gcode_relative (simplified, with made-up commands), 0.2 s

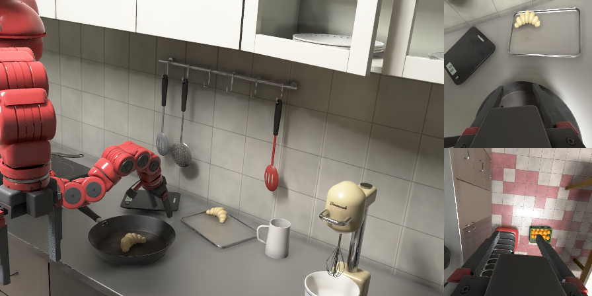R 655 -168 414, 0 0 -100, 0 -100 0, 80. L 251 604 107, -9 45 -89, 99 -8 -13, 64. Camera 1282 -584 862, -53 78 -32, 81 58 7

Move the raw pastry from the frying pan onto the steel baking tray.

T2 G91 G1 X-7.9 Y-36.9 Z-9.0 A0.0 B1.3 C1.9 S66.5
